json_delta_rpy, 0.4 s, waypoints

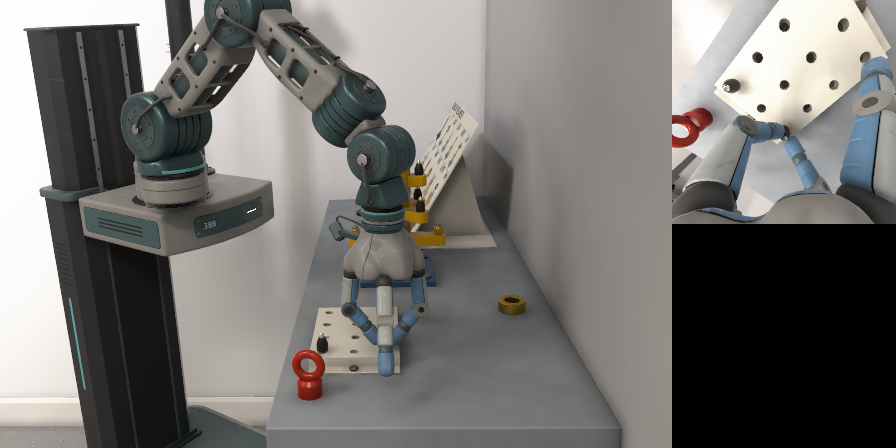R 614 -96 46, 0 0 -100, 83 55 0, 7, tips 0 -13 156, 119 0 142, 0 13 157, -120 0 142. Base. Camera 1111 -841 482, -59 76 -29, 80 60 -4

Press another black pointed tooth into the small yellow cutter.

{"arm": {"position": {"x": -28.4, "y": 18.4, "z": 38.1}, "rotation": {"roll": -0.1, "pitch": 0.0, "yaw": -0.9}, "grip": 0.00, "thumb": {"thumb_x": 0.0, "thumb_y": 16.5, "thumb_z": -9.9}, "index": {"index_x": -10.7, "index_y": 0.0, "index_z": 7.8}, "middle": {"middle_x": 0.0, "middle_y": -27.1, "middle_z": -18.1}, "ring": {"ring_x": 11.0, "ring_y": 0.0, "ring_z": 8.1}}, "base": {"forward": 0.2, "left": 0.0, "turn_left": 0.0}}
